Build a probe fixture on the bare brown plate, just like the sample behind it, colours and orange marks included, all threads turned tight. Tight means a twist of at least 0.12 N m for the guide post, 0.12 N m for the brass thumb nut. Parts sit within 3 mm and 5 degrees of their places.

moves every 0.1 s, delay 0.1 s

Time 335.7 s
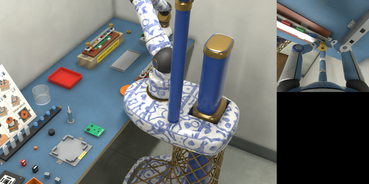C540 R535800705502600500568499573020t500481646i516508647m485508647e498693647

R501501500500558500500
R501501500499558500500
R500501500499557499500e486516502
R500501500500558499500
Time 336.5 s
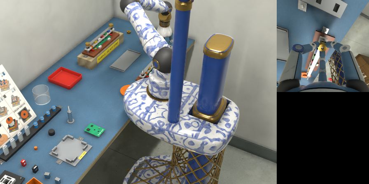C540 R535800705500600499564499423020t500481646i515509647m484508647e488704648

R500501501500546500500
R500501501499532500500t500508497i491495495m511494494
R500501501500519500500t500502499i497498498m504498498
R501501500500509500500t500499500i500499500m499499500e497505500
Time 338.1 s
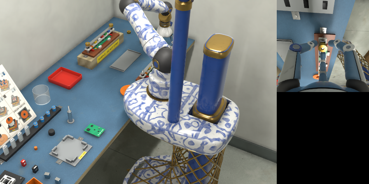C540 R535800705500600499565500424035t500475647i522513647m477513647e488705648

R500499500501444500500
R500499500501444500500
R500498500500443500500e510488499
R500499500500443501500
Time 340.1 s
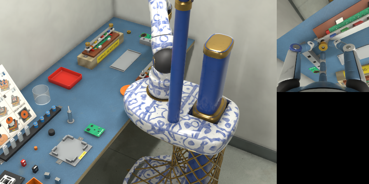C540 R535800705500600500402500478034t500476647i522512647m478513647e520683646

R500500500500475500500t500506500i495498500m505497500
Rt500506500i495498500m505497500
R500500500500500500500t500501500i498499500m505497500
R500500500500505500500i500500499m505497500
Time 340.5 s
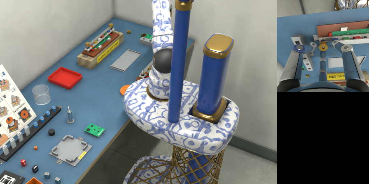C540 R535800705500600500409500458023t500482647i518511647m483510648e522682646

R500500500500512500500t500505498i494496497m505497497
R500500500500523500500t500510496i489494495m509495495
R500500499500537500500t500510496i488494495m509494494
R500500499500549500500i488494495
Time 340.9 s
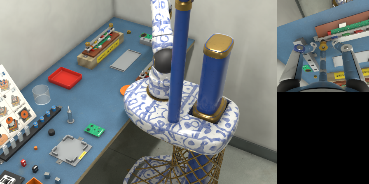C540 R535800705500600500401500489021t500482647i518509647m485510647e520683646

R500500500500556500500t500510495i487494494m510492494e480506501
R500500500500558500500t500511494i486493493m512491493
R499500500500558499500t500512495i485493493
R500500500500558499500t500512495
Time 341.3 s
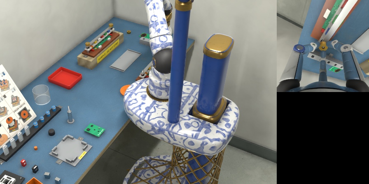C540 R535800705500600500425500567020t500483646i517509646m485509646e512686646

R500500501500558500500
R500500501500559500500e481510502
R500500501500558500500
R500500501500559500500
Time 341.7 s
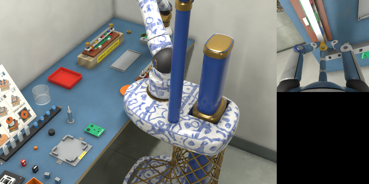C540 R535800705500600500502500600020t500482647i517509646m485509646e504689647

R500500501500559500500
R500500501500558499500e482513501
R500500501500558499500
R501500501500558499500
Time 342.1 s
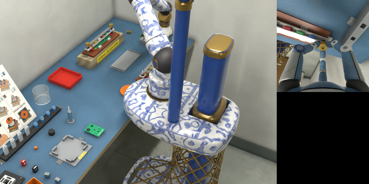C540 R535800705500600500577500564020t500482647i516509646m484508647e497694647

R501500501500558500500i487494494m513492493
R501500501500558500500e486514501
R501500501500559499500
R501500501500559499500
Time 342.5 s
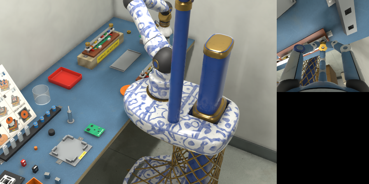C540 R535800705500600500599500484020t500482647i516509646m484508647e492700648

R501500501500559499500
R502500500500559500500e489514501
R502500500500558500500
R502500500500558499500t500512494i488492494m514491492
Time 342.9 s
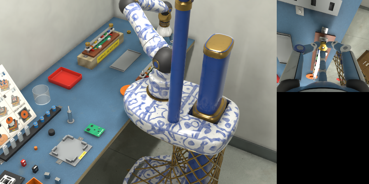C540 R535800705500600500552500415020t500483647i516510646m484509647e487705648

R501500500499559499500
R501500500499559500500e493514501
R501500500500552500500
R501500500500539499500
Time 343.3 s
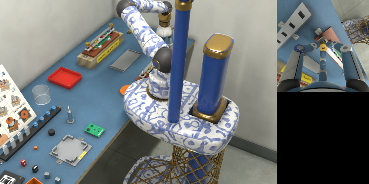C540 R535800705500600500472500404020t500483646i516510647m484509647e484710648

R501500500500526500500t500506498i493496497m507495497
R501500500500514500500t500499500i499500500m500499500
R501500500500505500500i501500500m499500500
Rt500498500i501500500m499500500
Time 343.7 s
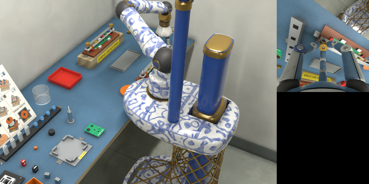C540 R535800705500600500449500414023t500482647i517511647m483510647e484711648

R500500500500500500500t500498500i502501500m499500500
Rt500497500i502501500m498501500
Rt500494500i505503500m495503499
R500500500500499500500i504502500m496502499
R500500500500489500500t500496500
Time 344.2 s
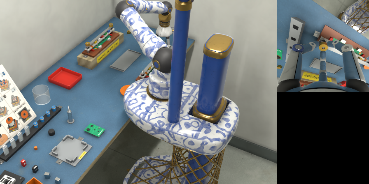C540 R535800705500600500449500414031t500477647i521513647m479512647e484711648

R500500500500476500500i501500500m499500500e502499501
R500500500500460500500
R500500500500448500500
R500499500500442500500e507488500
